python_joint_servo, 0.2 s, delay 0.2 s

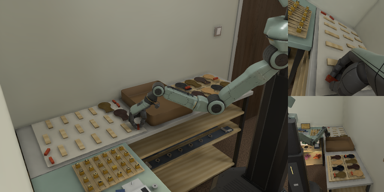R joints 39 39 73 4 -75 -5, 675 -436 29, 0 0 -100, 84 -54 0, 8, tips 19 42 148, 31 69 150, 8 70 149, -13 49 72. Torso joints 564. Base. Camera 1344 654 879, -49 -74 -45, -83 56 -2
arm.servo_j([0.675, 0.681, 1.272, 0.063, -1.309, -0.095])
arm.gripper.move(0.008)
arm.move_thumb(0.019, 0.042, 0.148)
arm.move_index(0.031, 0.069, 0.150)
arm.move_middle(0.008, 0.070, 0.149)
arm.move_ring(-0.013, 0.049, 0.072)
torso.move(0.564)
base.move(0.000, 0.000, 0.000)

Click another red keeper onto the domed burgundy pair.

arm.servo_j([0.675, 0.689, 1.286, 0.062, -1.331, -0.094])
arm.gripper.move(0.000)
arm.move_thumb(0.021, 0.061, 0.142)
arm.move_index(0.029, 0.059, 0.146)
arm.move_middle(0.007, 0.061, 0.146)
arm.move_ring(-0.013, 0.050, 0.068)
base.move(0.000, 0.000, 0.001)
